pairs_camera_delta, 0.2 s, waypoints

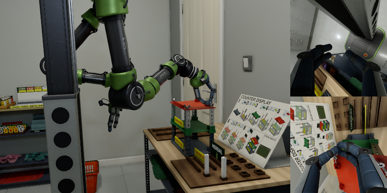R 299 23 1172, 43 89 16, -89 44 -5, 0, tips 0 -6 143, 12 7 144, -12 6 145. L -164 147 1219, -6 83 -56, -36 50 78, 32, tips 0 25 145, 12 -24 147, -12 -24 146. Base. Camera 474, -3 -99 -14

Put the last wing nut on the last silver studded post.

R: position x=-10 y=-35 z=+74 rotation rx=+0.4 ry=-3.7 rz=-2.2 thumb thumb_x=+0 thumb_y=+15 thumb_z=-9 index index_x=+0 index_y=-10 index_z=-5 middle middle_x=+0 middle_y=-11 middle_z=-6 | L: position x=+0 y=+0 z=+0 rotation rx=-0.1 ry=+0.0 rz=+0.0 grip=+1 thumb thumb_x=+0 thumb_y=+0 thumb_z=+0 index index_x=+0 index_y=+0 index_z=-1 middle middle_x=+0 middle_y=+0 middle_z=+0 | base forward=+0 left=+0 turn_left=+0.0
